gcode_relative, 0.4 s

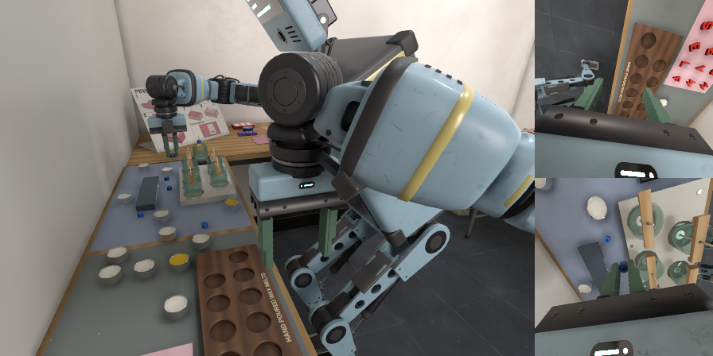R 514 -281 106, 0 0 -100, -100 0 0, 15. L 344 390 164, 0 0 -100, 100 -1 0, 70. Base. Camera 467 688 408, -25 -88 -40, -96 28 -2

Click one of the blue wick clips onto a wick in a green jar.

T1 G91 G1 X-82.7 Y-3.0 Z42.1 A0.0 B0.0 C0.0 S7.3
